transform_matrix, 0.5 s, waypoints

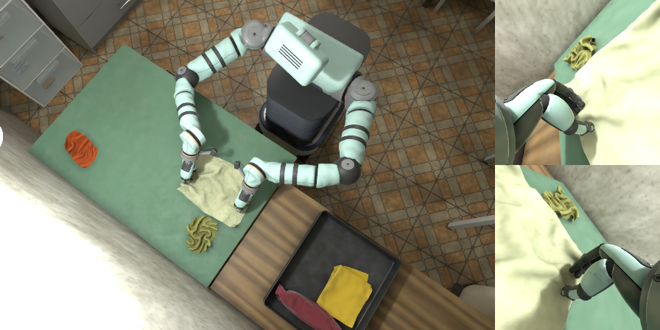R 735 -140 13, 2 0 -100, 99 15 2, 25, tips 12 11 104, 18 49 106, 4 49 105. L 707 77 13, 1 0 -100, -99 -13 -1, 27, tips 12 -10 105, 18 -51 105, 3 -48 105. Base. Camera 823 202 1245, -20 -15 -97, -57 82 -1
right matrix: -0.149 0.989 0.022 0.735 0.989 0.149 0.005 -0.140 0.001 0.022 -1.000 0.013; gripper: 0.025; thumb: 0.012 0.011 0.104; index: 0.018 0.049 0.106; middle: 0.004 0.049 0.105
left matrix: 0.134 -0.991 0.012 0.707 -0.991 -0.134 0.001 0.077 0.000 -0.012 -1.000 0.013; gripper: 0.027; thumb: 0.012 -0.010 0.105; index: 0.018 -0.051 0.105; middle: 0.003 -0.048 0.105
base: 0.000 0.000 0.000

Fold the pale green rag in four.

right matrix: -0.150 0.988 0.022 0.739 0.989 0.150 0.002 -0.140 -0.001 0.022 -1.000 0.010; gripper: 0.013; thumb: 0.012 0.014 0.104; index: 0.017 0.039 0.104; middle: 0.004 0.039 0.105
left matrix: 0.134 -0.991 0.015 0.712 -0.991 -0.134 0.004 0.079 -0.002 -0.015 -1.000 0.009; gripper: 0.004; thumb: 0.012 -0.014 0.105; index: 0.018 -0.042 0.105; middle: 0.003 -0.039 0.105
